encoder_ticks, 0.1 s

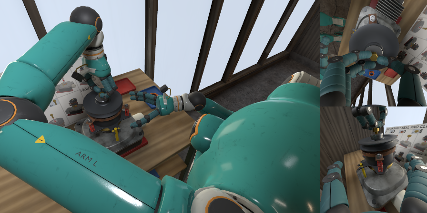R joints 21 21 -29 131 -153 42 -83, 424 37 227, 63 77 -10, 76 -64 -10, 126, tips 0 -82 142, 12 80 143, -12 80 143. L joints 103 47 -71 84 -79 97 73, 503 102 288, -1 0 -100, 98 22 -1, 6, tips 0 15 130, 12 -12 131, -12 -3 128. Torso joints 477. Base. Camera 72 326 708, 44 -55 -71, -74 -67 7
2282,2284,1713,3542,304,2529,1109,126,0,-82,142,12,80,143,-12,80,143,3224,2587,1245,3008,1150,3155,2879,6,0,15,130,12,-12,131,-12,-3,128,477,0,0,2048

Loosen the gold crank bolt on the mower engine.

2281,2282,1712,3544,301,2531,1109,126,0,-81,142,12,80,143,-12,80,143,3232,2598,1230,3017,1165,3146,3195,0,0,6,125,12,-6,127,-12,-3,128,478,0,0,2048
